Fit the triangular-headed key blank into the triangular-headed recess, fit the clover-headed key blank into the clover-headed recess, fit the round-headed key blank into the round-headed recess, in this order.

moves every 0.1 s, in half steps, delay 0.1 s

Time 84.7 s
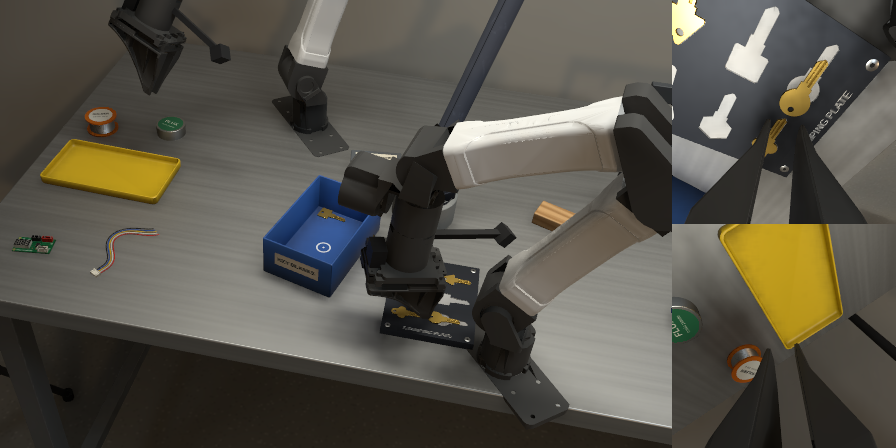C541 R435668513456587478470463412016 L541696424501600495508495400017

L493506500501504503497
hold
L501504498498502499497
hold
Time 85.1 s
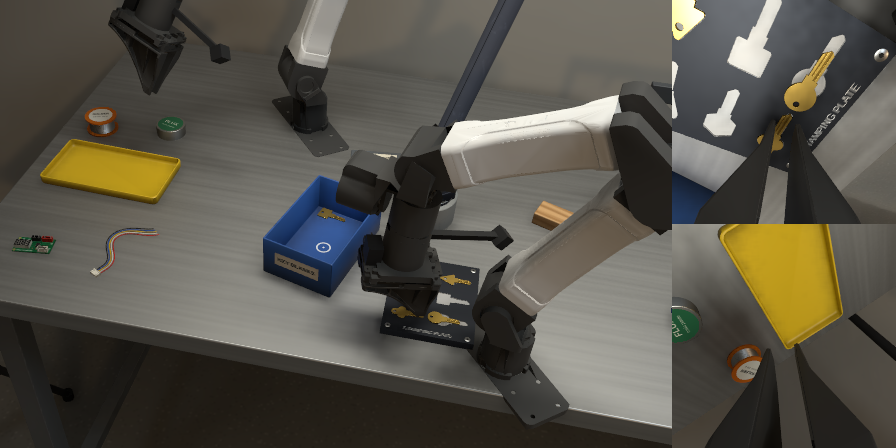C541 R435668513456587478470463412016 L539696424499600496506496400011

L501504498498502499497
hold
L501504498500502500497
L504506498
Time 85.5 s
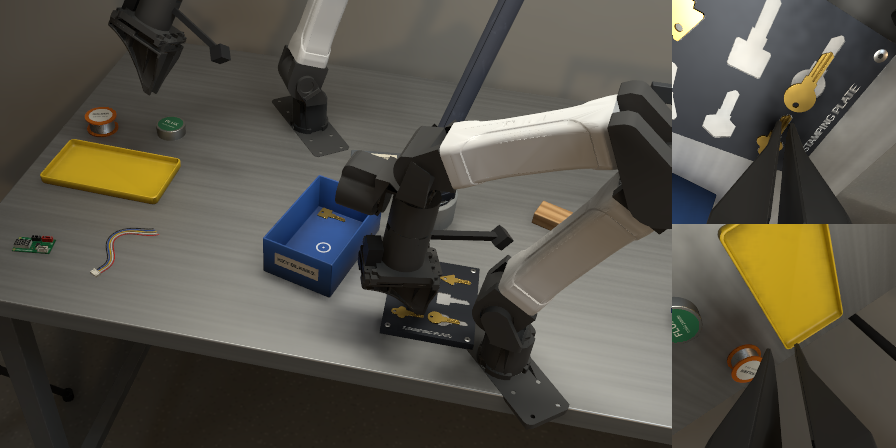C541 R435668513456587478470463412016 L540696424499600495506495400000

L505510499
L505512499500502500500
L503512499
L502508501500502500500
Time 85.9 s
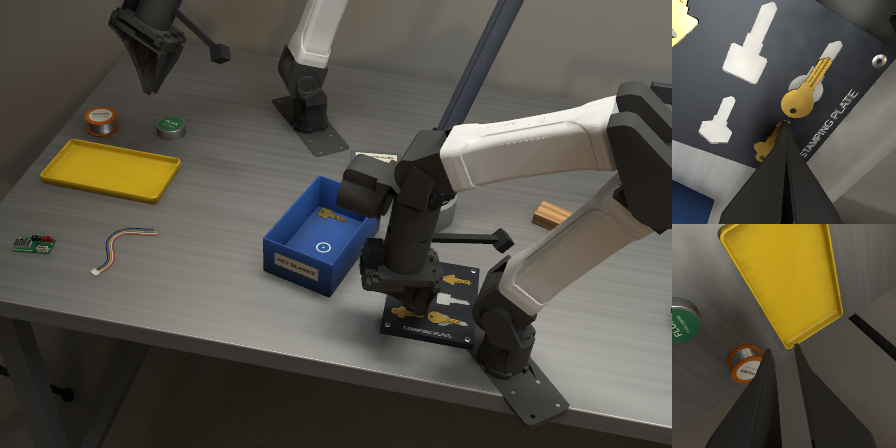C541 R435668513456587478470463412016 L540697424500600495506495400000

L502506501
hold
hold
L509506501
L516504500501502498500
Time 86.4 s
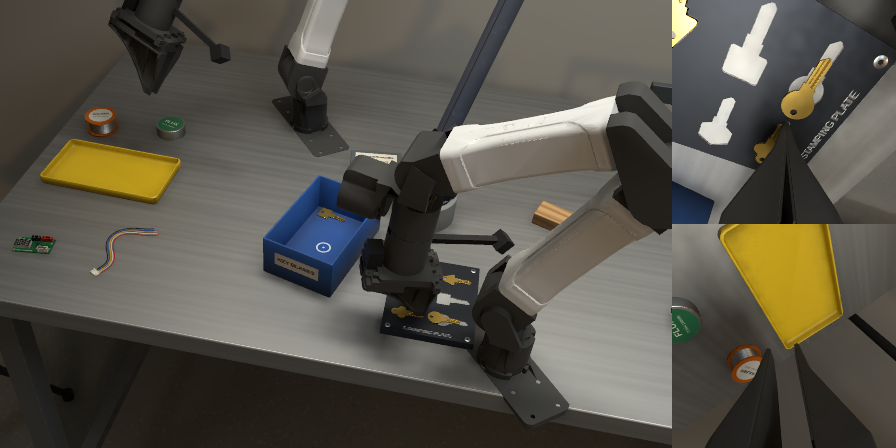C541 R435668513456587478470463412016 L540698424499600495505495400000

L523504500
L527504498
L524504498
hold
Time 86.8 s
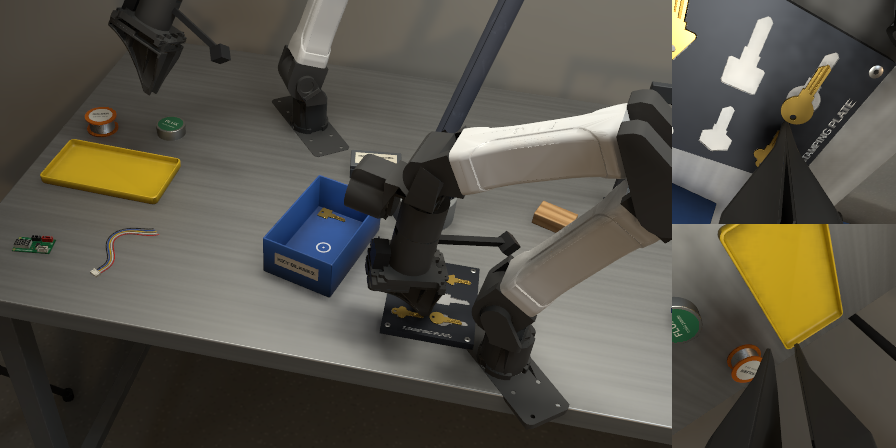C541 R435668513456587478470463412016 L542698424498600496504496400000

hold
hold
L518504497
L524504496
hold
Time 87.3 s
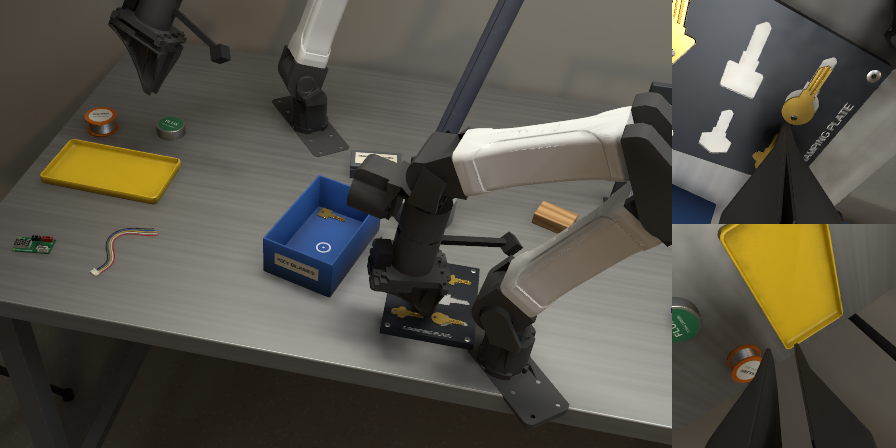C541 R435668513456587478470463412016 L542698424498600496504496400000

L523504497499500495500
hold
hold
hold
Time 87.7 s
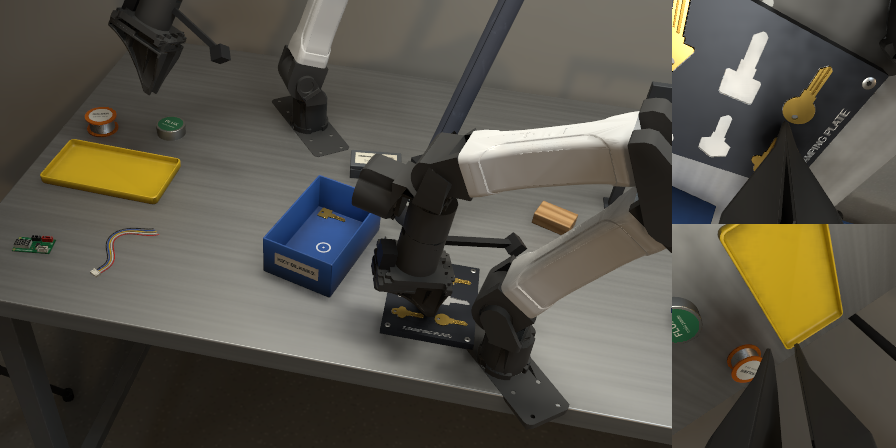C541 R435668513456587478470463412016 L544698424497600496504496400000

hold
L500496500
L486486503
L481474505
L476464504
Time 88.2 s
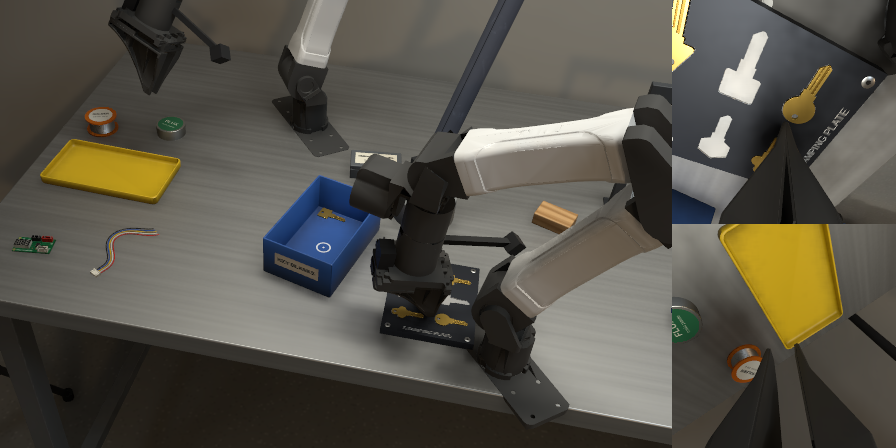C541 R435668513456587478470463412016 L543697424500600495504495400000

L482470503
hold
hold
hold
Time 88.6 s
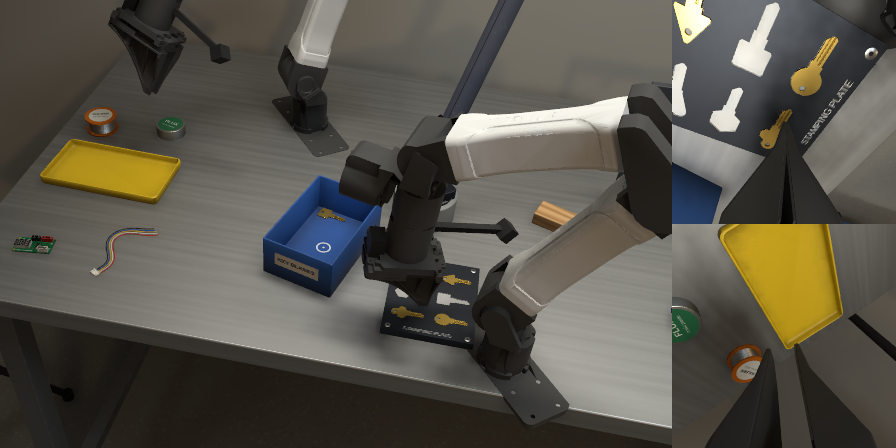C541 R435668513456587478470463412016 L540693424500600495505495400000

R500500500500500500519 L485478493500496504500
R500500500500500500539 L469458486501492510513
L439444473500484519500
R500500500500500500522 L418442462500478528535
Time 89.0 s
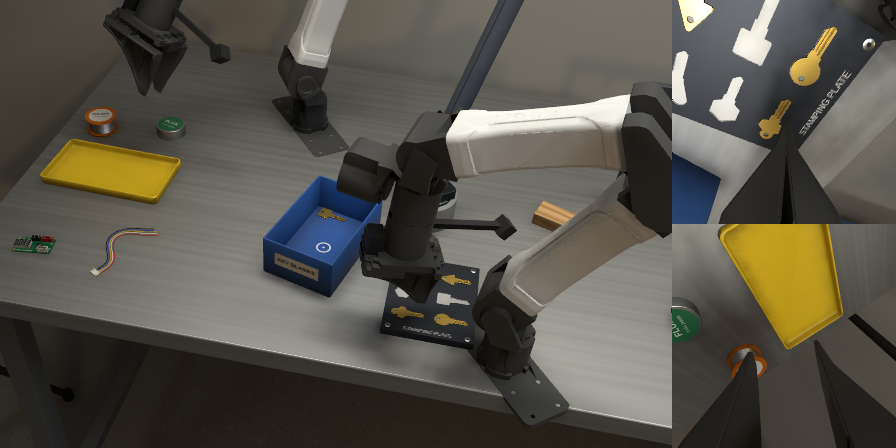C541 R435668513456587478470463412053 L538690423498600495507496400002

R500500500 L403444451501474533500
L400448449501474533528
L395448446502474536500
L395448446503474537516
